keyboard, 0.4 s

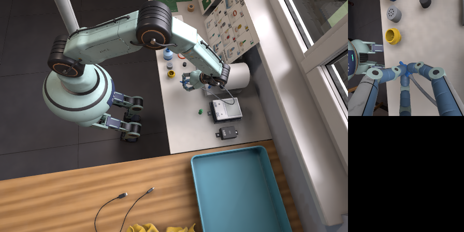R 90 847 491, -51 81 30, 69 59 -42, 6, tips 0 -8 144, 11 4 145, -11 4 145. Base. Camera 913, 3 94 33, 100 -3 0

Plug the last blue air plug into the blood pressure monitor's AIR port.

> r1 x6 thumb 0 0 1 index -1 0 0 middle 1 1 -1
